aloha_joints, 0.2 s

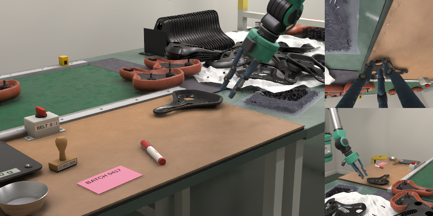R joints 20 11 77 66 77 25 -155, 710 -118 54, 43 29 -86, -84 49 -26, 31. Torso joints 238. Camera -332 1080 503, 72 -63 -30, -66 -75 -2
[0.351, 0.187, 1.351, 1.155, 1.343, 0.442, -2.703, 0.24, 0.238]

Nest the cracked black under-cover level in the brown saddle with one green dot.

[0.348, 0.199, 1.352, 1.143, 1.346, 0.441, -2.704, 0.24, 0.238]
